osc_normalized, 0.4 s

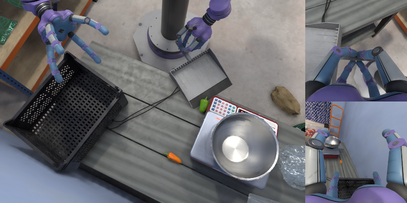R 640 -218 488, 61 79 -7, 71 -58 -40, 195, tips 0 -110 179, 109 0 179, 0 109 179, -109 0 179. L 306 97 64, 44 -45 -77, -2 -87 50, 19, tips 0 16 173, 15 6 173, -8 -23 177, -23 -9 176. Camera 958 97 1239, -28 -7 -96, -23 97 -1

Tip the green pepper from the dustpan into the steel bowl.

[0.000, 0.000, 0.000, 0.000, 0.000, 0.000, -1.00, 0.000, 0.000, 0.000, 0.000, 0.000, 0.000, 0.000, 0.000, 0.000, 0.000, 0.000, 0.000, 0.080, 0.121, 0.002, 0.002, 0.005, 0.017, 0.96, 0.000, 0.000, 0.000, -0.007, -0.001, -0.005, 0.000, 0.000, 0.000, 0.008, 0.003, -0.009]
